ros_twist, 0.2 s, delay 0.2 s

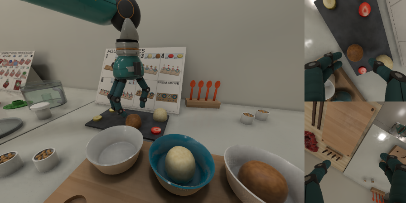R 272 -503 347, 20 -17 -97, -47 85 -25, 112, tips 0 -65 145, 12 64 147, -12 63 147. L 477 167 78, 0 -1 -100, 87 -50 0, 60, tips 0 39 145, 12 -38 147, -12 -38 147. Base. Head 16 22. Camera 198 25 221, 89 25 -37, 27 -96 0

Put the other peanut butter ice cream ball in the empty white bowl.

right_twist: {linear: {x: 0.000, y: 0.000, z: 0.000}, angular: {x: 0.00, y: 0.00, z: 0.00}}
right_gripper: {position: 0.113}
right_thumb: {thumb_x: 0.000, thumb_y: 0.000, thumb_z: 0.000}
right_index: {index_x: 0.000, index_y: 0.000, index_z: 0.000}
right_middle: {middle_x: 0.000, middle_y: 0.000, middle_z: 0.000}
left_twist: {linear: {x: 0.000, y: -0.001, z: -0.052}, angular: {x: 0.00, y: 0.00, z: 0.00}}
left_gripper: {position: 0.060}
left_thumb: {thumb_x: 0.000, thumb_y: 0.000, thumb_z: 0.000}
left_index: {index_x: 0.000, index_y: 0.000, index_z: 0.000}
left_middle: {middle_x: 0.000, middle_y: 0.000, middle_z: 0.000}
cmd_vel: {linear: {x: 0.000, y: 0.000}, angular: {z: 0.00}}
head: {pan: 0.00, tilt: 0.00}
